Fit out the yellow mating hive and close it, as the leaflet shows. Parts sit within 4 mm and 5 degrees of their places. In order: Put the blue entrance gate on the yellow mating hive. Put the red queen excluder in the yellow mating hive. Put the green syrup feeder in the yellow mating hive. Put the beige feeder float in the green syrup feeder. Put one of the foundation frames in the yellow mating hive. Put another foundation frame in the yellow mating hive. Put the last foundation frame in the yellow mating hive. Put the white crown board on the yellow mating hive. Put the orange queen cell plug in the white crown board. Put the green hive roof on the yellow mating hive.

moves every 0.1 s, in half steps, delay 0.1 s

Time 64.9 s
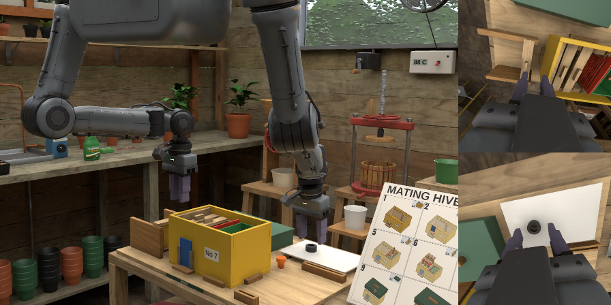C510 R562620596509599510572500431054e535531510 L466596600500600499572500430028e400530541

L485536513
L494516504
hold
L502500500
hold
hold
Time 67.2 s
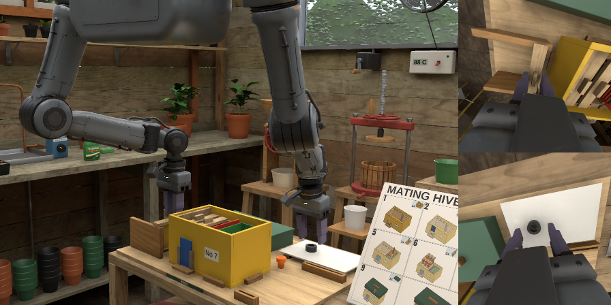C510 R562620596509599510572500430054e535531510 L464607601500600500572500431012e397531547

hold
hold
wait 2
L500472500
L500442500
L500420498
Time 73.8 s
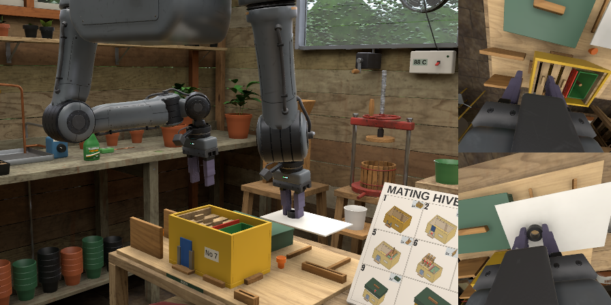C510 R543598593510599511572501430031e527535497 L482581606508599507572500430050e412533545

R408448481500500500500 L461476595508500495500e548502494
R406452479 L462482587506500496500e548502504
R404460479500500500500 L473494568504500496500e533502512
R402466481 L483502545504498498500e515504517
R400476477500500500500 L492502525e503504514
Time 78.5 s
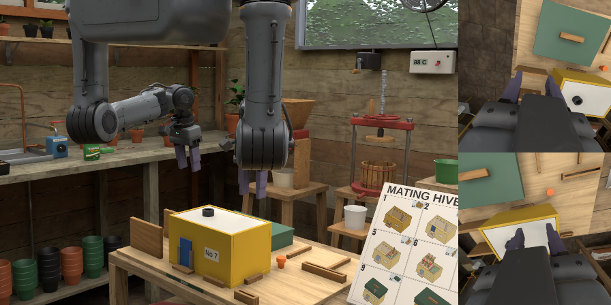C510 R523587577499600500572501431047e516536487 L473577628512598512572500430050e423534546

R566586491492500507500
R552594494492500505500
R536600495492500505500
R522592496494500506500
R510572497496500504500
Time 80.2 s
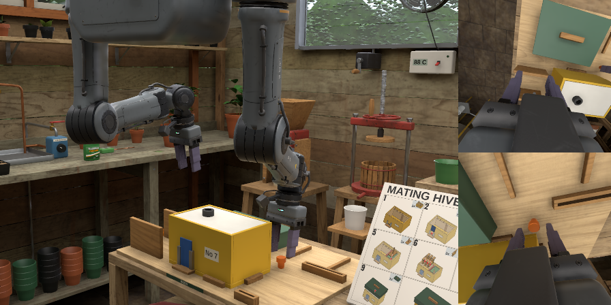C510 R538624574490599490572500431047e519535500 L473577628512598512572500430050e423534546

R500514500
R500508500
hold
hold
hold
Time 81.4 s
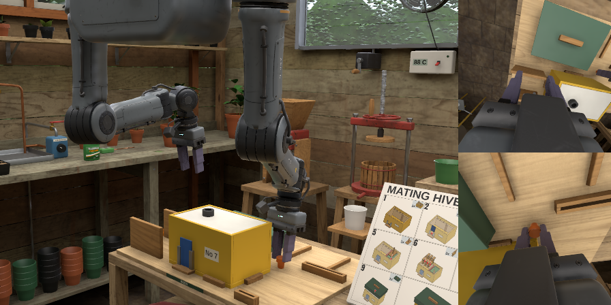C510 R538627574490599491572501431024e519535501 L477579628510599512580499440050e420535552

L542522501496462500500
L542522501496462498500
L542522501496464498500
L544524499496464498500
L542524501496462500500
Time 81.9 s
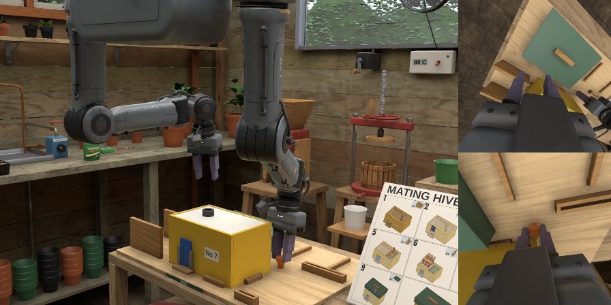C510 R538627574490599491572500431024e519535501 L489586628506599511596497472042e419536564

L542524499494462500500
L540524501494462498500
L540526499496464498500
L540526499496464500500
L540528501496462500500
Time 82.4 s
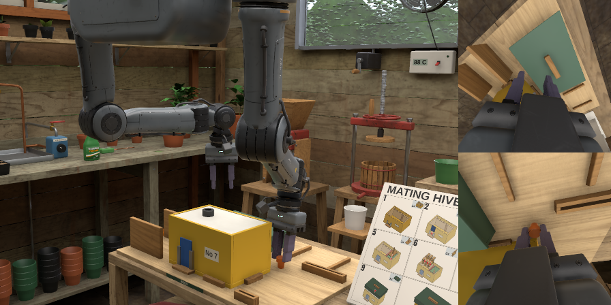C510 R538627574490599491572500431024e519535501 L500593628502600508600497508042e426535572

L538530499496462498500
R500496500 L536530499496462498500
R498470500502500498500 L534532499496464500500
R498438502 L534534499496464500500
R492414501504500496500 L530538498496462498500
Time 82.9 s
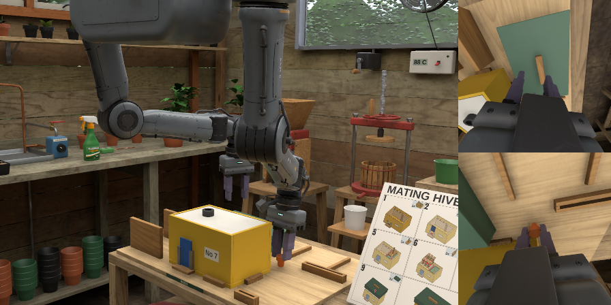C510 R538622575491599492572500431024e517535497 L510602628500600504590498543042e437533576

R488400503506500494500 L524540500496464498500
R478398502506500494500 L516538499496468500500
R468398504504500496500 L508532499496472500500
R454404505504500496500 L502520500498484500500
R442412508506500494500
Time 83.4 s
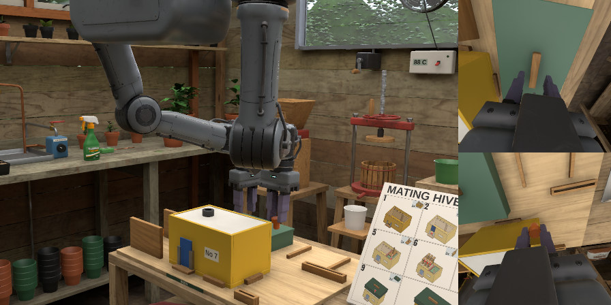C510 R532594575497600497572500431024e516536488 L515612628499600500573501569042e445531577

R430424507506500494500e505500492
R416436508506500496500e506500500
R405456511506500496500e513500507
R401476511506500496500
R399500511506500496500
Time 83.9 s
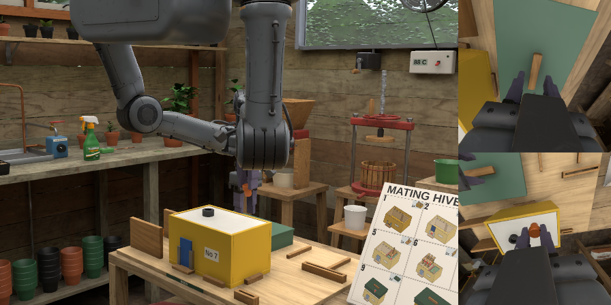C510 R510577578503600502572500431024e519536488 L515612628500600500572500569042e445531577

R403522511506500496500
R424540508504500496500
R450548506504500498500
R476542504
R492528501502500500500
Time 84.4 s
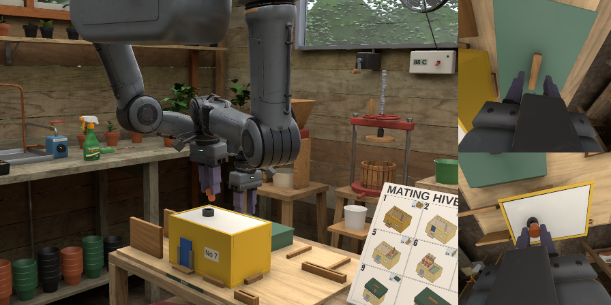C510 R489586580507600506572499431024e522535494 L515612628500600500573500569042e445531577

hold
R502504500
hold
R500500500
hold
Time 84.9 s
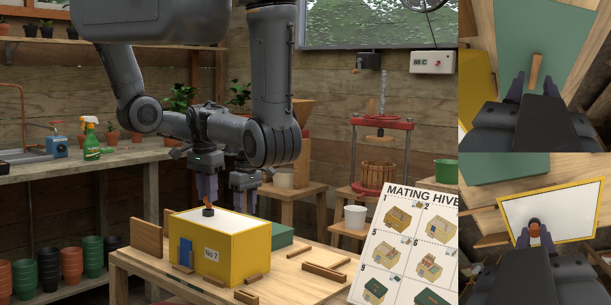C510 R489588580507600507572500431024e523535494 L515612628500600500573500569042e445531577

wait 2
R500498502492500507500
R500498502485500513500
R498498500481500517500
R502498500481500517500
R502500500487500513500
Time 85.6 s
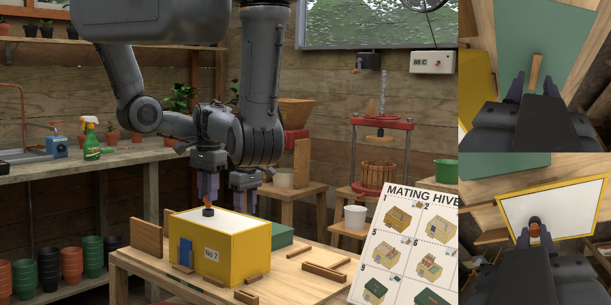C510 R489588581496600496572500431024e510535495 L515612628500600500573500569042e445531577

R500502500492500507500
R500502498496500502500
hold
R500500500
hold
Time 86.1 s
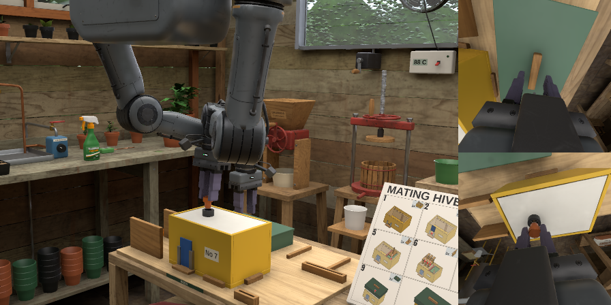C510 R489588581491599491572500431024e507535496 L515612628500600500573500569042e445531577

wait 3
L487496513
L472494528
L462492535
L462492535
R500504500498498500500 L466492531
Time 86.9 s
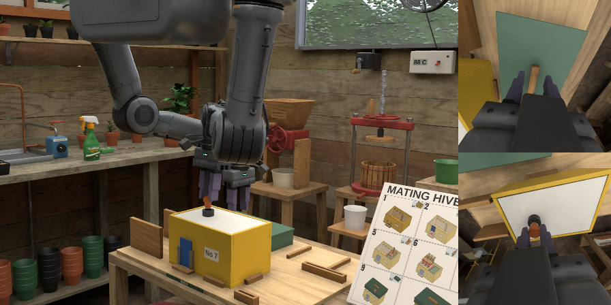C510 R489588581491599491572500431024e507535496 L508610635500600500573500569042e442532578

R502508502 L474494524
R502512502500500498500 L485496515
R502514500
R500518500
R500522500
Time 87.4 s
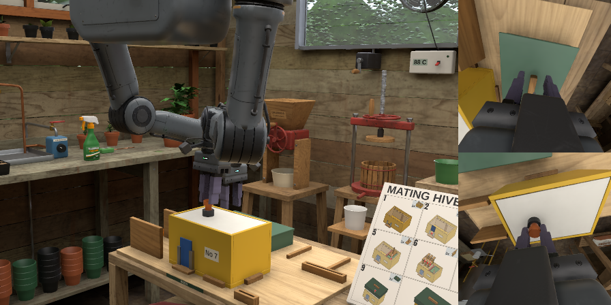C510 R489591581492599490573499431024e508535497 L504609638500600500573500569042e440532578

R500524500
R500526498
R500526498
R502526498
hold
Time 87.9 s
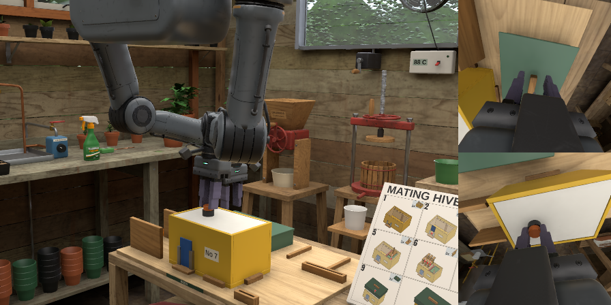C510 R489594581492599490573499431024e507534497 L504609638500600500573500569042e440532578

L500500500
R500516496
R500508496
R500502496
R500496498
hold
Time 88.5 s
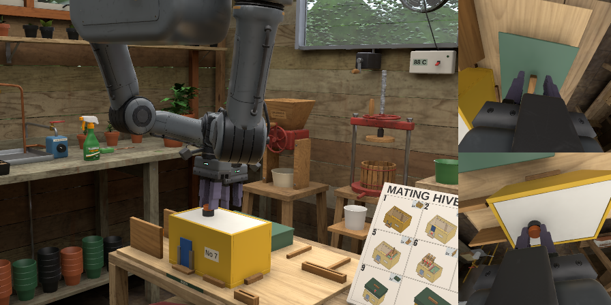C510 R489594581492599490573499431024e508535497 L504609638500600500573500569042e440532578

R502496500
hold
hold
R500500500498500500500
hold
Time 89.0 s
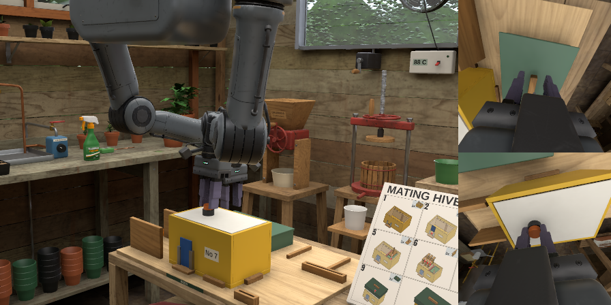C510 R489593581492599490573499431024e507535497 L504609638500600500573500569042e440532578

hold
R500502500
R500504500500500500516
hold
hold
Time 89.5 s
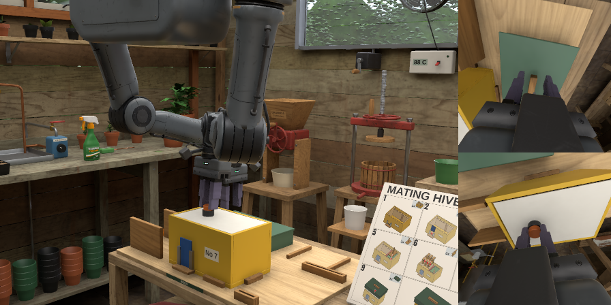C510 R489594581492599490573499431024e507535497 L504609638500600500573500569042e440532578

hold
hold
hold
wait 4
R500498500
R504480500
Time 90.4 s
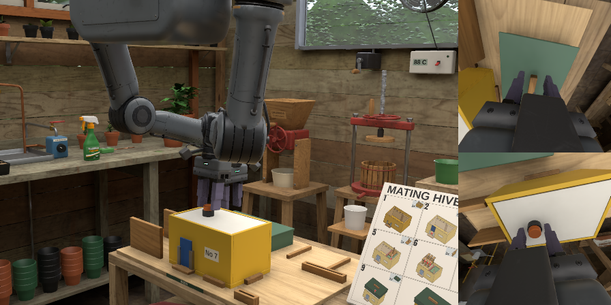C510 R489594581492599489573499431040e507535497 L504609638500600500573500569042e440532578

R510460495502500498500
R531454484504500496500
R556456472506500496510
R573464463508500493500
R581472456508500493500 L502498498
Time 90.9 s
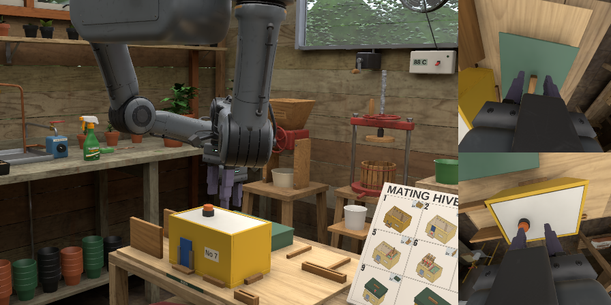C510 R501582575496600494572499431044e512536489 L504609638500600500573500569042e440532578

R587478455508500493500 L509484491
R587482455507502491500 L521472480
R587486455507502491500 L537486463
R587488455508500493500 L549510452
R589490453508500493500 L541528461
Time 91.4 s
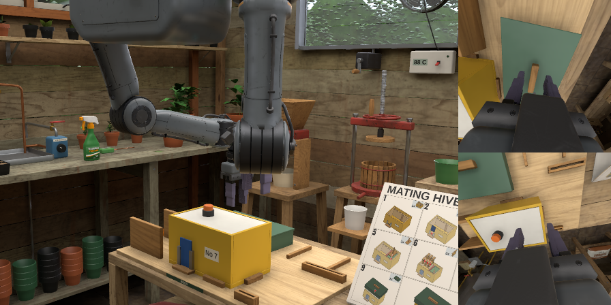C510 R525577563502600502572500431050e517535472 L512607630500600500573500569042e443532576

R589492453507500491500 L524534478
R587494455507500491500 L509524491
R587496455508500493500
R585500458508500493500
R579502460507500491500
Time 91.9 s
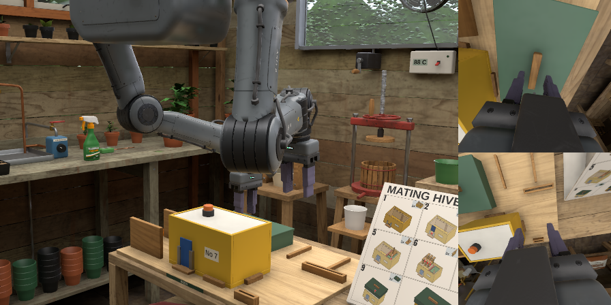C510 R549576550508599509572500431050e510532462 L515612628500600500573500569042e446531576

R564506467506502494500
R542510477504502496500
R519508491
R506502498
hold
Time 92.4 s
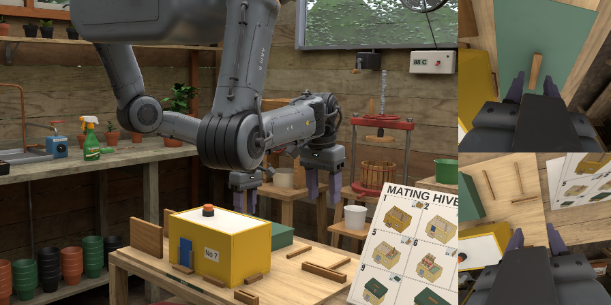C510 R559577544512599512572500430050e504531461 L515612628500600500573500569042e445531576

hold
L500514500
L498528502e505498510
L498532500e505496510
L498528500498498500467e507496508
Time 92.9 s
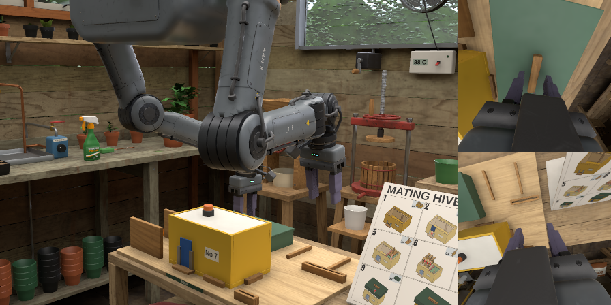C510 R559577544512598512572500430050e504531461 L515617628499600500573501569042e446531578

L502518500e506496504
L500508502e504498502
L500504500
hold
hold
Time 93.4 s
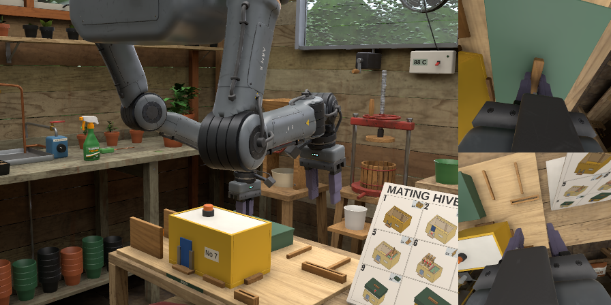C510 R559577544512598512572500430050e504531461 L515619628500600499572501569018e448530578

hold
hold
L500470498
L500436498502500498500
L500410496504500494500
L499396490503498492500
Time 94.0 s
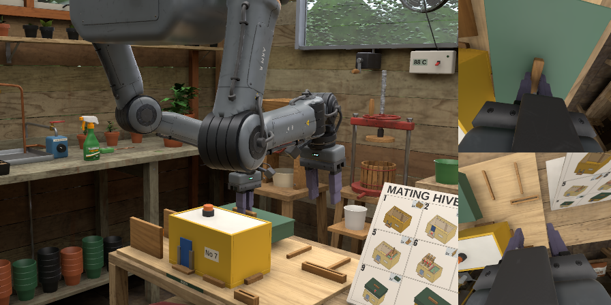C510 R559577544512599512572500430050e504531461 L515607627502600500572498569018e442532575

L499392480503498490500
L494396472503500488500
L489404459503500488500
L486410447503498490500
L481420435504498494500
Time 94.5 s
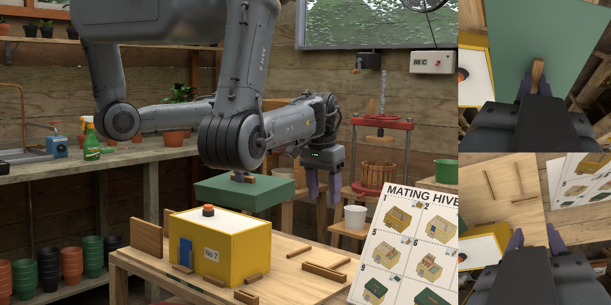C510 R559577544512599512572500430050e504531461 L512579617513599504570488570018e430535567

L476432426
L472448414498500502500e449502494
L469464406496498506500e454500497
L467484400495498510500
L467504400493500515500
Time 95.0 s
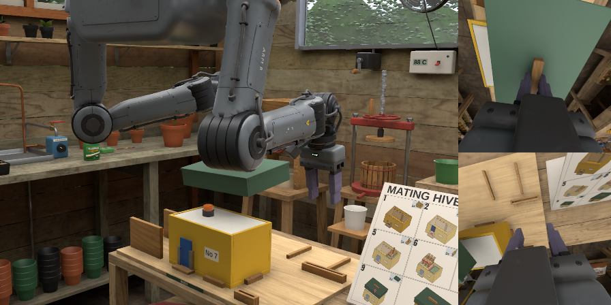C510 R559577544512599512572500430050e504531461 L504567593509600503570491571018e415536567

L467530404493500515500
L470550416495500512500
L480562441
L490560467498498504500
L495546486
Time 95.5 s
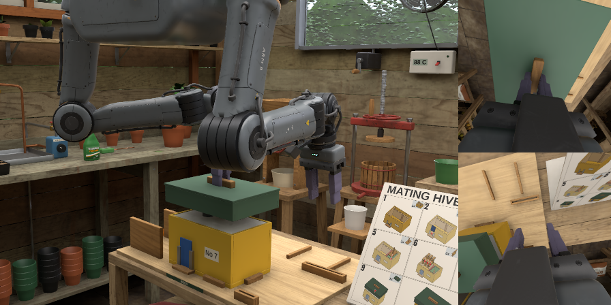C510 R559577544512599512572500430050e504531461 L497580574500600499570501572018e408535566

L498526496
L500512500
hold
hold
hold
hold
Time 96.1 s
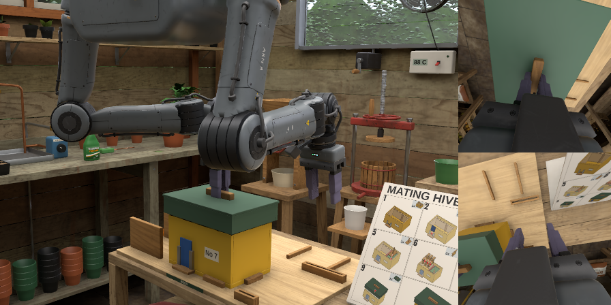C510 R559577544512599512572500430050e504531461 L497584573500600499569501572018e407535565

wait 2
L500502502
L498506502
L498510500
L500514500
L502516500
L500512500
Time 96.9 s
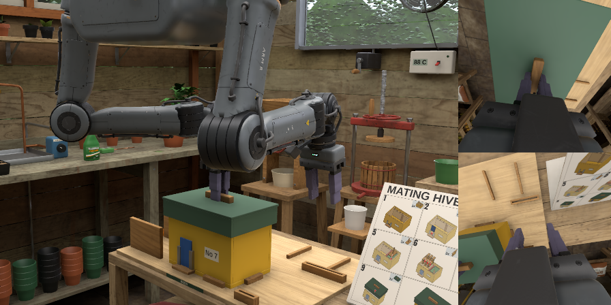C510 R559577544512599512572500430050e504531461 L497587574500600499569501572018e407535564

L500506500
hold
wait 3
L500500500500500500516
hold
hold
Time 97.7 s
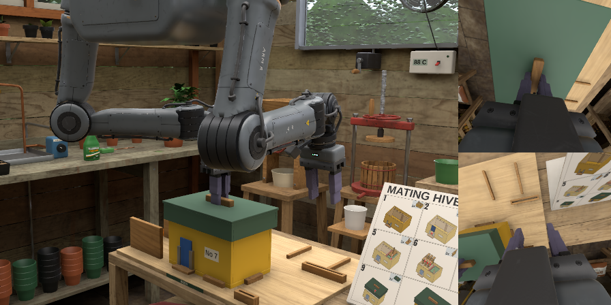C510 R559577544512598512572500430050e504531461 L497589574500600499569501572018e407535564

hold
hold
hold
L500486500
L498458502
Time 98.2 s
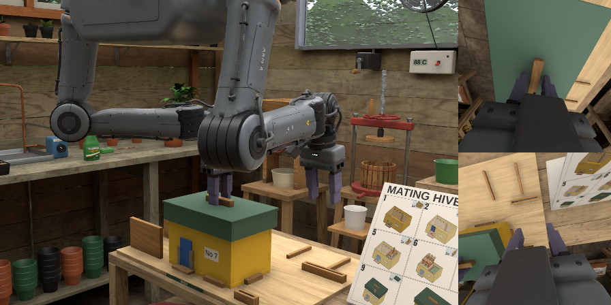C510 R559577544512599512572500430050e504531461 L497587573500600499569501572034e407535564

L491436517
L481426538
L479430546500500500517
L483442537
L488464523
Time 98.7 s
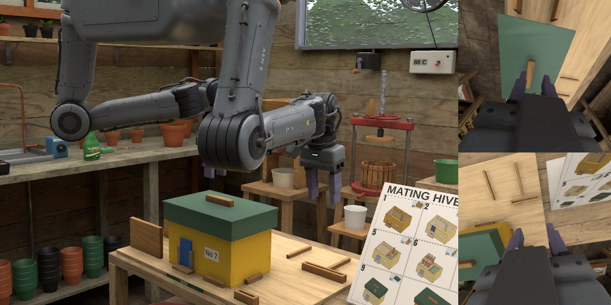C510 R559577544512598512572500430050e504531461 L493569582500600499569500572034e406535566

L495486510
hold
hold
hold
hold
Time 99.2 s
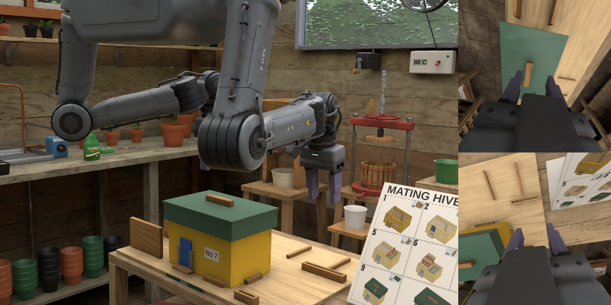C510 R559577544512598512572500430050e504531461 L492567583500600499569501572051e406535567

hold
hold
hold
hold
hold
